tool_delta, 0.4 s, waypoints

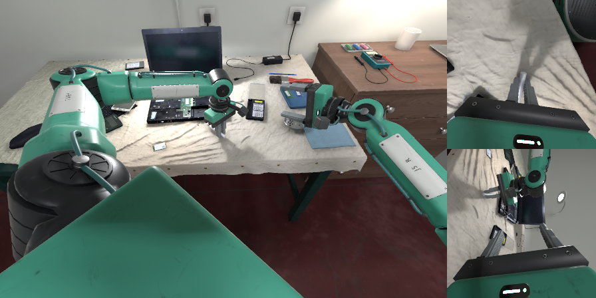R 184 370 504, -72 26 65, -19 -96 18, 80. L -12 556 557, 0 100 -1, -71 0 -70, 11. Camera 578, 0 76 65, 100 0 0

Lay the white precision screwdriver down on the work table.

R500500500500500500500 L500500506501500500489
